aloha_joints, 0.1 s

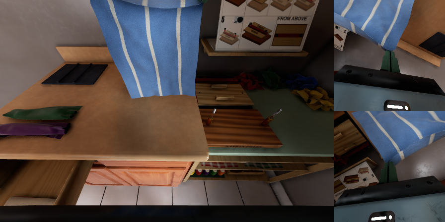R joints 148 28 -71 97 80 -92 78, 556 -80 1247, 70 20 -68, 2 96 29, 2. L joints 134 35 -50 98 75 -101 61, 562 172 1259, 69 -24 -68, 6 96 -28, 1. Torso joints 359. Base. Head 0 49. Camera 209 0 1258, 66 0 -75, 0 -100 0
[2.347, 0.608, -0.872, 1.712, 1.310, -1.768, 1.071, 0.01, 2.579, 0.485, -1.237, 1.690, 1.389, -1.598, 1.368, 0.01, 0.359, 0.000, 0.000, 0.000, 0.001, 0.848]

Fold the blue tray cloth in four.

[2.347, 0.609, -0.871, 1.712, 1.309, -1.767, 1.072, 0.00, 2.573, 0.491, -1.235, 1.693, 1.391, -1.595, 1.368, 0.01, 0.359, 0.000, 0.000, 0.000, 0.003, 0.848]
